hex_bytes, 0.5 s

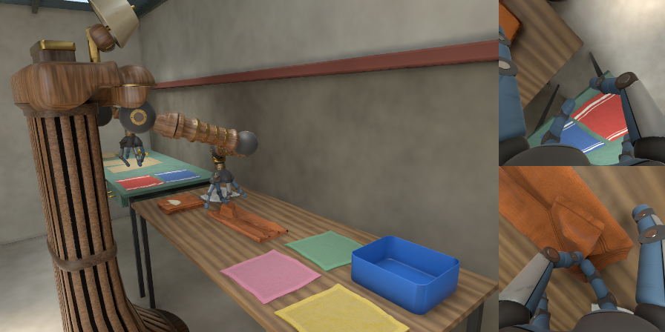R -152 577 1720, 11 98 -16, -58 19 79, 0, tips 0 -10 175, 116 0 177, 0 9 174, -129 0 171. L -743 411 2038, 0 100 0, -82 0 -57, 44, tips 0 32 179, 144 0 159, 0 -32 179, -146 0 158. Base. Camera 649, -1 22 98, 100 4 0

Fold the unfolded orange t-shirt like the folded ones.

81A8A6967800800800FFF800800800800800800800800800800800800800800800800800800C5B800800800800800800800800800800800800800800800
